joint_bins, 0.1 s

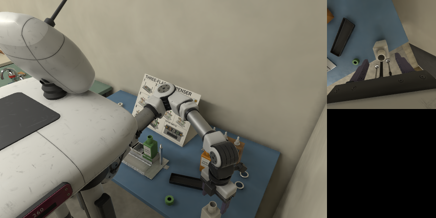R joints -1 106 82 123 72 89 76, 416 -348 166, 0 1 -100, -33 -94 -1, 74. Torso joints 628. Base. Camera -49 -482 852, 67 49 -56, 59 -81 -1

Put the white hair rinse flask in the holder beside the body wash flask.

128 127 130 129 130 127 128 172 128 128 128 128
